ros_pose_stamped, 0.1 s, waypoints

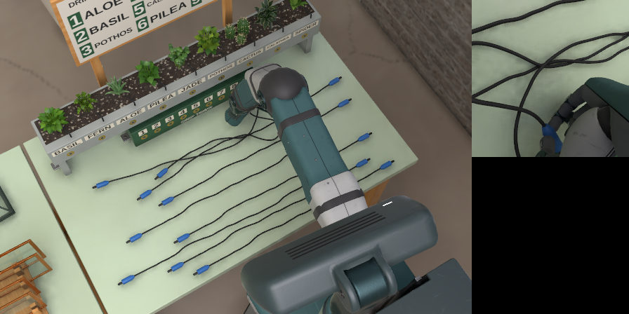R 657 -113 29, 47 -60 -64, -3 72 -69, 2, tips 17 35 106, 18 58 108, 7 45 63. Base. Camera -135 363 1684, 36 -20 -91, -50 -87 -1
pose: {position: {x: 0.6566, y: -0.1129, z: 0.0291}, orientation: {x: -0.103, y: 0.901, z: -0.359, w: 0.223}}
gripper: {position: 0.0016}
thumb: {thumb_x: 0.0175, thumb_y: 0.0347, thumb_z: 0.1055}
index: {index_x: 0.0184, index_y: 0.0575, index_z: 0.1075}
middle: {middle_x: 0.0066, middle_y: 0.0451, middle_z: 0.0626}
base: {forward: 0.0000, left: 0.0000, turn_left: 0.000}

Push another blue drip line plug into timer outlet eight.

pose: {position: {x: 0.6604, y: -0.1114, z: 0.0302}, orientation: {x: -0.102, y: 0.900, z: -0.360, w: 0.225}}
gripper: {position: 0.0007}
thumb: {thumb_x: 0.0190, thumb_y: 0.0447, thumb_z: 0.1005}
index: {index_x: 0.0209, index_y: 0.0460, index_z: 0.1005}
middle: {middle_x: 0.0066, middle_y: 0.0450, middle_z: 0.0627}
base: {forward: 0.0000, left: 0.0000, turn_left: 0.001}
